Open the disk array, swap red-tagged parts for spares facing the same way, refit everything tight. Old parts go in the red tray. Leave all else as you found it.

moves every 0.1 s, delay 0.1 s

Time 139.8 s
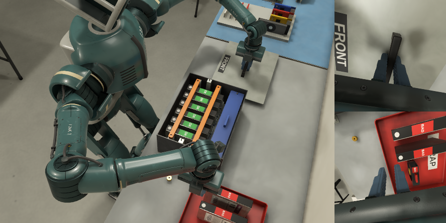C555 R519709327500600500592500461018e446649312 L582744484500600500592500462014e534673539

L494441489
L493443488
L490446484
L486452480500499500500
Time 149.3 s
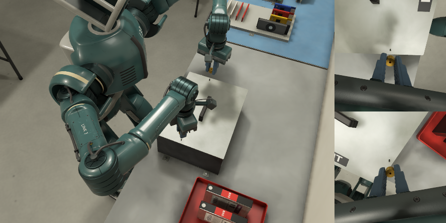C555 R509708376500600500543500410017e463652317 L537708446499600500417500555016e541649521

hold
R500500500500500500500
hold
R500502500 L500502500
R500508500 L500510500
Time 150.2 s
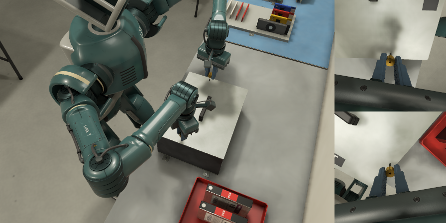C555 R509714377500600500546500411017e464654317 L537716446499600500417500555016e542652520

R500511500 L500513500
R500510500500500501500 L500508500
R500509500
hold
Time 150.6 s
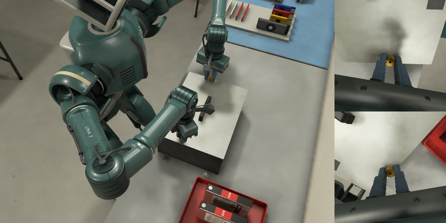C555 R509719377500600500546500411017e465657317 L537720446500600500417500555016e543654520

R500502501
hold
L500501500
R500501500500504500500 L500501500500504500500
R500501500500524500500e499497500 L500502500500525500500
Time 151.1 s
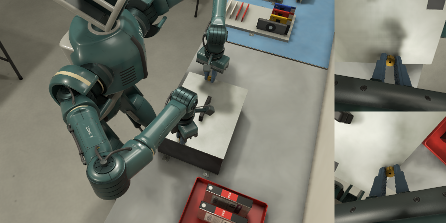C555 R509719377500600500545500411017e465657317 L537720446500600500417500556016e543654520

R500501500500547500500 L500502500500547500500
R501502500500557500500e500494501 L500502500500557500500e500503501
R500502500500558500500 L500502500500558500500
R500502500500560501500 L500502500500559500500
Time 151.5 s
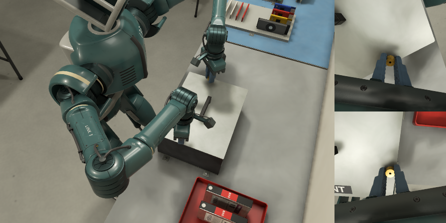C555 R509719377500600500479500402017e465656317 L537720446500600500471500596016e543655520

R500502500500559501500e500493502 L500502500500559500500
R500502500499559501500 L500502500500560500500
R500502500499559501500 L500502500500560500500e501505500
R500501500500559500500 L500502500500559500500
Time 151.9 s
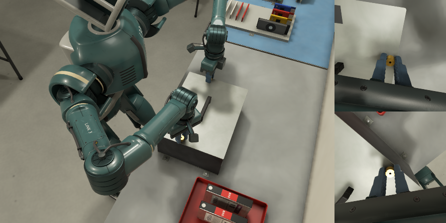C555 R509719377500600500411500455017e465653318 L537720446500600500556500583016e544657520

R500501500500560500500e500494503 L500502500500560500500
R500501500500560501500 L500502500500560500500
R500501500500559501500e500492503 L500502500500560500500e500502500
R500501500499559501500 L500502500500559500500
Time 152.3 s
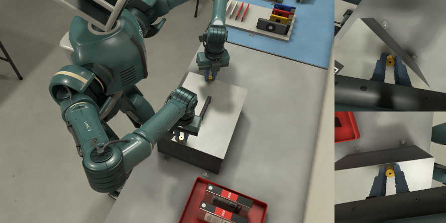C555 R509720377500600500409500541017e464651318 L537720446500600500600500509016e544659520

R500501500499559501500 L500502500500559500500
R500501500500559501500e500492503 L500502500500559500500
R500501500500558501500 L500502499500560500500
R500501500500558501500 L500502499500560500500e501503500
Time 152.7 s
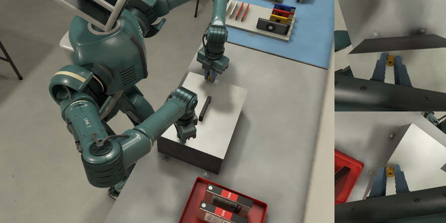C555 R509720377500600500475500597017e464647320 L537720446500600500570500428016e544661520

R500501500500559501500 L500501500500559500500
R500501500500559501500e500490505 L500501500500559500500
R500501500500559501500 L500501500500560500500
R500501500499559501500 L500501500500559500500e500501500
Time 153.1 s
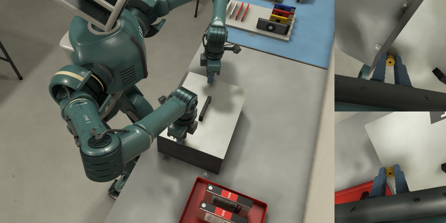C555 R509720377500600501559499580017e464643321 L537720446500600500488500401016e545662521

R500501500499559501500 L500501500500559500500
R500501500499559501500 L500501500500560500500
R500501500499554501500e500489506 L500501500500555500500
R500501500500534500500 L500501500500534500500
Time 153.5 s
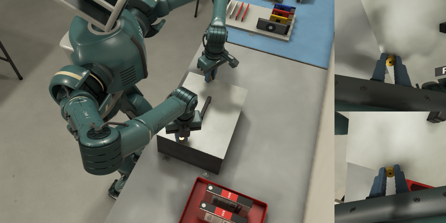C555 R509720377500600500600500505017e464639323 L537720446500600500416500446016e545664521

R500501500500512500500 L500501500500513500500
hold
hold
R500501500500500500510 L500501500500500500510
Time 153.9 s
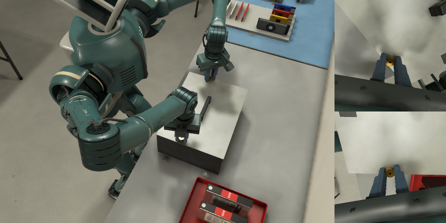C555 R509720377500600500599500485017e464637324 L537720446499600500406499465016e545664521

R500501500500500500507 L500501500500500500507
hold
hold
R500500500500495500510 L500500500500496499510
